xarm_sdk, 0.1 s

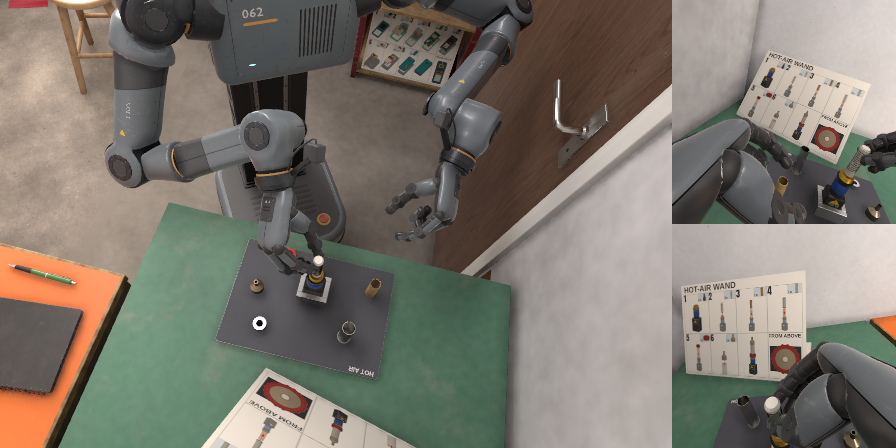R 511 -78 175, 49 49 -72, 65 -75 -6, 9, tips 18 32 123, 25 59 125, 6 56 123, -13 52 121. L 485 98 169, -3 -79 -61, -100 4 -1, 24, tips 17 -18 124, 26 -74 125, 6 -44 75, -13 -40 67. Camera 744 -187 864, -37 22 -90, 33 94 10
right.set_servo_cartesian([511.0, -77.8, 174.8, -175.2, -43.6, 37.6])
right.set_gripper_position(79)
right.move_thumb(17.6, 31.8, 123.4)
right.move_index(24.5, 58.9, 125.2)
right.move_middle(5.6, 55.6, 123.1)
right.move_ring(-13.0, 52.4, 121.4)
left.set_servo_cartesian([485.5, 97.7, 169.3, -178.7, -52.2, -93.6])
left.set_gripper_position(214)
left.move_thumb(17.0, -18.5, 124.0)
left.move_index(26.0, -74.3, 124.5)
left.move_middle(5.6, -44.1, 75.2)
left.move_ring(-13.1, -40.3, 67.1)

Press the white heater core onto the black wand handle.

right.set_servo_cartesian([511.6, -77.2, 162.6, -175.0, -43.1, 37.4])
right.set_gripper_position(0)
right.move_thumb(19.6, 51.8, 117.4)
right.move_index(23.6, 42.9, 119.2)
right.move_middle(5.6, 52.6, 122.1)
right.move_ring(-12.6, 52.1, 121.4)
left.set_servo_cartesian([486.3, 97.6, 168.7, -178.7, -52.2, -93.6])
left.move_thumb(17.1, -18.7, 124.3)
left.move_index(25.9, -74.5, 124.6)
left.move_middle(5.6, -44.5, 74.9)
left.move_ring(-13.1, -40.8, 66.8)
